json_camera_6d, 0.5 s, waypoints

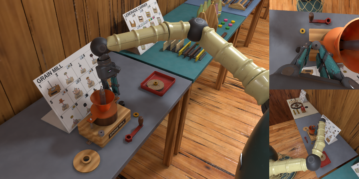R -107 14 1177, 20 89 42, -77 41 -49, 25. Base. Camera 903, 0 -77 -63
{"arm": {"position": [-0.107, 0.014, 1.177], "rotation": [0.602, 0.222, -0.767, -0.773, 0.405, -0.489], "gripper": 0.025}, "base": [0.000, 0.000, 0.000]}

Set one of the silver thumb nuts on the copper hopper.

{"arm": {"position": [-0.095, 0.013, 1.182], "rotation": [0.029, 0.362, -0.932, -0.999, 0.027, -0.020], "gripper": 0.000}, "base": [0.000, 0.000, 0.000]}
